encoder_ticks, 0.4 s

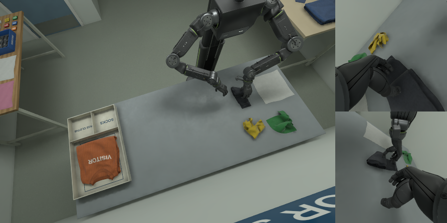R joints 41 59 -73 119 54 -42 4, 405 -142 101, 0 0 -100, 54 84 0, 46, tips 13 11 104, 18 69 106, 3 68 105, -10 69 102, -23 71 92. L joints 67 25 -108 102 28 -67 94, 457 36 48, -11 1 -99, -99 7 11, 43, tips 12 -12 104, 18 -67 105, 3 -67 105, -11 -67 102, -23 -69 92. Torso joints 820. Base. Camera 857 -624 1187, -36 3 -93, 27 96 -7
2518,2724,1213,3403,2663,1571,2088,46,13,11,104,18,69,106,3,68,105,-10,69,102,-23,71,92,2805,2337,816,3204,2370,1285,3121,43,12,-12,104,18,-67,105,3,-67,105,-11,-67,102,-23,-69,92,820,0,0,2048

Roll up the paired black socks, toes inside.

2517,2723,1213,3402,2662,1572,2088,46,13,10,104,18,69,106,3,69,105,-10,69,102,-23,71,92,2798,2369,794,3313,2203,1210,3197,50,12,-8,104,18,-70,105,3,-71,105,-11,-71,102,-23,-72,92,820,0,0,2048
